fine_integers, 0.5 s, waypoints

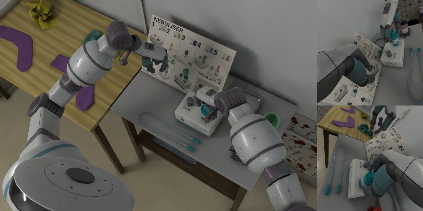R 670 153 943, 1 -1 -100, 22 98 -1, 59, tips 21 18 153, 30 98 155, 6 97 155. L 636 410 1008, 0 0 -100, -82 57 0, 5, tips 21 -40 153, 24 -76 155, 9 -54 93. Base. Camera 170 -289 2220, 26 41 -88, 74 -66 -9
66978,15276,94335,3397,31135,-175,5922,2123,1808,15300,3031,9793,15476,622,9746,15469,63625,41012,100758,14504,-27853,77,472,2109,-4004,15331,2359,-7616,15481,895,-5416,9311,0,0,0

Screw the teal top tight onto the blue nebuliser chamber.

67116,15051,94295,-9156,30070,-136,5993,2139,1808,15299,3028,9851,15463,622,9725,15464,63640,41034,100728,14636,-27801,136,484,2107,-4015,15331,2344,-7637,15524,895,-5415,9321,-30,-24,0
